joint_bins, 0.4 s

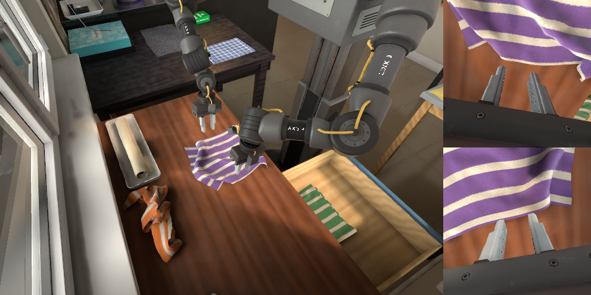R joints 69 14 -117 88 -43 -22 69, 464 -70 874, 12 19 -97, 99 -3 12, 33. L joints 44 27 -70 89 -75 -43 45, 457 182 873, 11 -5 -99, -99 3 -11, 33. Torso joints 940. Camera 783 602 1606, -32 -57 -76, -86 51 -1

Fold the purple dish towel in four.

120 119 129 96 134 156 112 70 136 110 113 90 136 142 120 71 128
